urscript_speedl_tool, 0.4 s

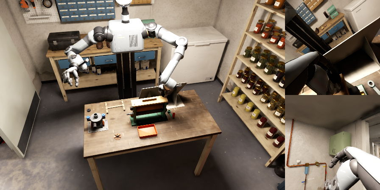R -426 730 916, 31 57 -76, -50 -59 -64, 19, tips 16 22 123, 26 70 125, 6 44 75, -13 40 67. L 188 1038 1175, -1 100 0, 38 0 -93, 25, tips 18 -24 123, 25 -67 124, 6 -65 124, -13 -42 57. Base. Camera 1288, 1 66 75, 100 -1 0

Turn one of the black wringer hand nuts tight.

speedl(in_tool([0.000, 0.000, 0.000, 0.00, 0.00, 0.00]), a=5) # right
rq_move(205) # right
set_thumb([0.000, 0.000, 0.000]) # right
set_index([0.000, 0.000, 0.000]) # right
set_middle([0.000, 0.000, 0.000]) # right
set_ring([0.000, 0.000, 0.000]) # right
speedl(in_tool([0.003, 0.000, 0.000, 0.01, 0.01, 1.94]), a=5) # left
rq_move(229) # left
set_thumb([-0.003, 0.001, 0.000]) # left
set_index([-0.002, -0.002, 0.001]) # left
set_middle([0.000, 0.000, 0.000]) # left
set_ring([0.000, -0.002, -0.002]) # left
set_base([0.000, 0.000, -0.002])
